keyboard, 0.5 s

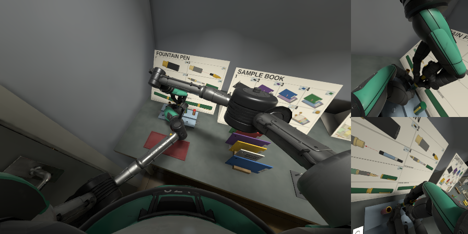R 13 470 458, 1 100 -2, 86 0 51, 0, tips 12 43 123, 25 54 125, 6 55 125, -10 43 56, -22 42 51. L 9 512 454, 41 50 76, 88 0 -47, 7, tips 14 -35 123, 23 -57 125, 6 -56 125, -10 -42 56, -22 -41 51. Base. Head 1 50. Camera 572, 0 80 60, 100 0 0

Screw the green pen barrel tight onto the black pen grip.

R> z22 thumb -1 -25 6 index 2 21 4 middle 1 20 5 ring 0 -3 7 little 1 -3 8 L> z6 thumb -5 12 3 index 2 -11 3 middle 0 -7 2
